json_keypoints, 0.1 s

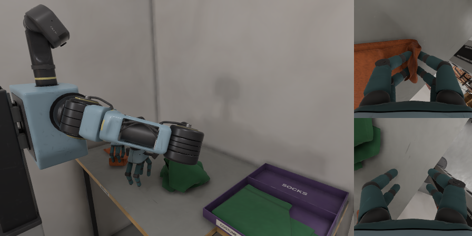R 289 -139 116, 0 0 -100, -91 -42 0, 59, tips 19 -38 131, 19 37 131, -19 37 131, -19 -37 131. L 369 219 36, -27 -22 -94, -72 -60 35, 4, tips 19 12 129, 19 -8 128, -19 -9 129, -19 11 130. Base. Camera -105 -785 574, 66 70 -27, 72 -69 -3
{"right": {"points": [288.5, -139.8, 235.7, 324.4, -122.7, 115.8, 253.0, -155.8, 115.5], "thumb": [18.8, -37.5, 131.0], "index": [18.6, 37.3, 131.2], "middle": [-18.6, 37.4, 131.0], "ring": [-18.6, -37.4, 131.1]}, "left": {"points": [400.9, 245.5, 148.0, 359.8, 211.5, 39.8, 377.3, 226.1, 31.3], "thumb": [18.8, 12.5, 129.4], "index": [18.6, -8.2, 128.5], "middle": [-18.6, -8.8, 128.6], "ring": [-18.6, 11.1, 129.7]}, "base": [0.0, 0.0, 0.000]}

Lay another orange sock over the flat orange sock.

{"right": {"points": [288.3, -139.7, 235.6, 324.4, -122.6, 115.8, 252.5, -155.8, 115.5], "thumb": [18.8, -37.4, 131.1], "index": [18.6, 37.7, 131.2], "middle": [-18.6, 37.5, 131.1], "ring": [-18.6, -37.1, 131.1]}, "left": {"points": [418.0, 259.4, 148.0, 368.6, 218.4, 46.1, 382.1, 230.0, 36.9], "thumb": [18.8, 0.4, 124.4], "index": [18.6, 7.6, 121.2], "middle": [-18.6, 7.8, 120.6], "ring": [-18.6, -8.1, 120.4]}}
